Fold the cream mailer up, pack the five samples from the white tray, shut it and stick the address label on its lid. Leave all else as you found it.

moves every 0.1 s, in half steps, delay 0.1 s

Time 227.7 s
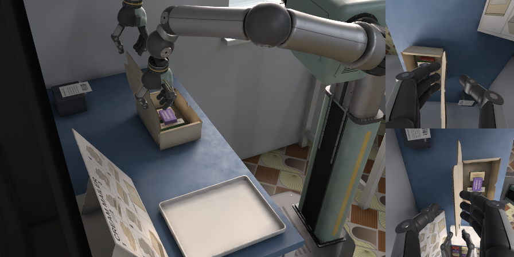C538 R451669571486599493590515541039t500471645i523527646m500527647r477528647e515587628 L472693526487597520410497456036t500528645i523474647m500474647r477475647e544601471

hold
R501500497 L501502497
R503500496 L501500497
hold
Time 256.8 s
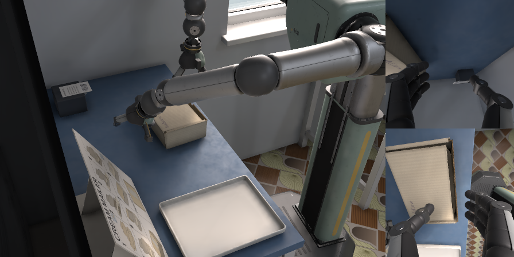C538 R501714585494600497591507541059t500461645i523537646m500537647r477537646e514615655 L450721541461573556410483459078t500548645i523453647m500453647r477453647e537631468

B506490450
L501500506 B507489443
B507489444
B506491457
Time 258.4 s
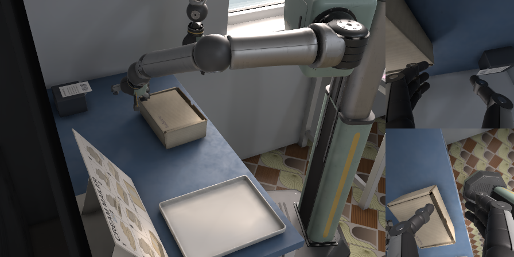C538 R503714614493600498597507522059t500461645i523537646m500537647r477537646e531615679 L444722582473573563404483479078t500548645i523452647m500452647r477453647e516631492

Rt500491503i500513501m500509502r500513501
Rt500481504i500540498m500523503r500540498
Rt500471502i500548492m500531501r500549492
Rt500473499i500550483m500528498r500550483
Ri500527487r500527487
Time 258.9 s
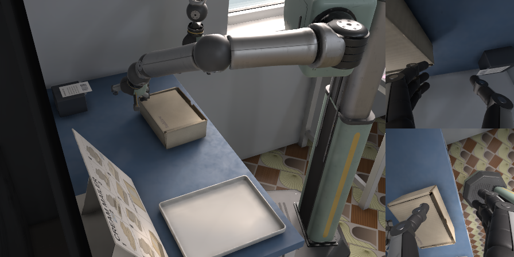C538 R503714614493600498597507522104t500440649i523577644m500562650r477578644e531615679 L444722582473573563404483479078t500548645i523452647m500452647r477453647e516631492

Rt500488497i500513491r500513491
Ri500508493r500508493
hold
R484496504499498503500t500501499i500505496m500498499 L515494490496498497500t500497500i500503500m500503500r500503500
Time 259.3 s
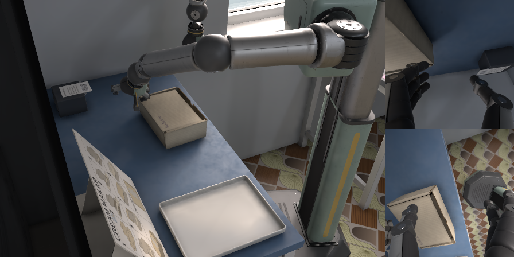C538 R503714614493600498597507522126t500425646i523599632m500573647r477600632e531615679 L444722582473573563404483479078t500548645i523452647m500452647r477453647e516631492

R446492514497496511500t500506499m500494499 L537484471486492492500t500494500i500506500m500507500r500507500
R417490520495496516500t500509500m500491500 L553478455478488489500t500491500i500510500m500510500r500510500
R408488523493496517500t500511500m500490500 L558476452474488487500t500490499i500511500m500511500r500512500
R405488522494494519500t500510500m500489500e507502508 L558480452474488487500t500492499i500512500m500512500r500512500
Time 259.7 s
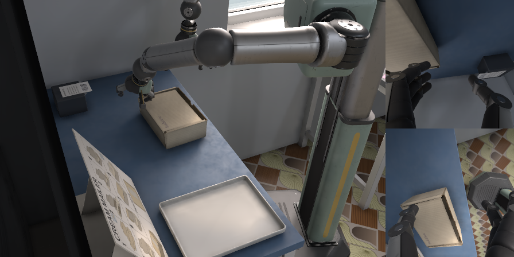C538 R490713618486599495596515524116t500432645i523603629m500566647r477603629e533616682 L452719575474581552404486474066t500543645i523459647m500459647r477460647e517620487

R404490520494494519500t500508500m500489500e501502502 L560482451474488485500t500491500i500512500m500512500r500512500
R405494518494494519500t500506499m500489499e497508499 L560488447474488485500t500490500i500512500m500512500r500512500
R403500514494494519500t500505499m500489500e493510495 L557490446474488485500t500488500i500512500m500512500r500512500
R404504507494494519500t500506499m500489500 L557494446474488487500t500488500i500512500m500512500r500512500
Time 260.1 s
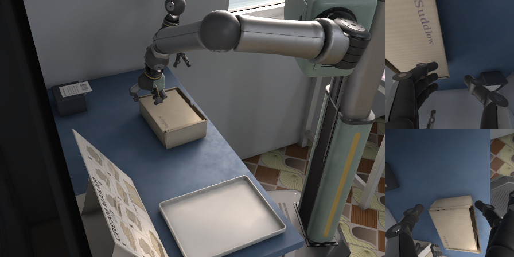C538 R468711622473596490592529527094t500441645i523603629m500553646r477603629e533617682 L465716564479592534406490468042t500533645i523473647m500473647r477474647e519610486

R405506502494494519500t500507499m500488500 L557496446474488487500t500488500i500511500m500511500r500507500
R405510497494494519500t500509500m500488500 L554498445475486484500t500488500i500506500m500505500r500505500
R405516493494494519500t500509500m500488500 L554500445475486484500t500495500i500504500m500504500r500504500e504474520
R406520487494494519500t500509500m500488500 L554502445474488487500t500495500r500503500
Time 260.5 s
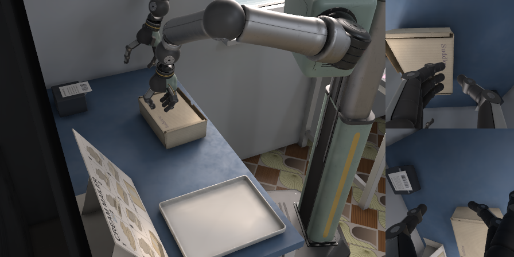C538 R449713623463592485587540530076t500447645i523603629m500541646r477603629e529620679 L475715554485597517408493461020t500522645i523483647m500483647r477483647e521605487

R407522484493494520500t500509500m500488500 L556500444474488487500t500496498i500504499m500504499r500503499
R410524481493496520500t500509500m500488500 L545500457480490488500t500499500i500501500m500501500r500501500
R409526479494496519500t500509500m500495500e462536448 L524500478489496492500t500498500
R408526477494494519500t500510500m500495500
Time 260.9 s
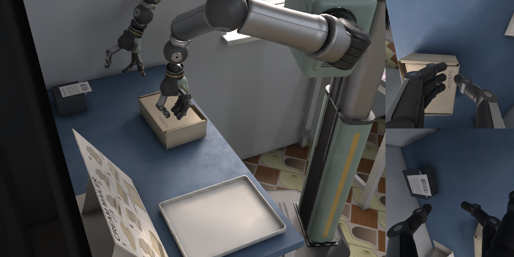C538 R425719620451584479578554531050t500458645i523603629m500526647r477603629e521629668 L487716542495600499411494454013t500517644i523486647m500486646r477486646e522600490

R408526477494494519500t500511500m500496500
R427524483495496516500t500512500
R466510489497498511500t500512500
Rt500503499m500494498r500499501
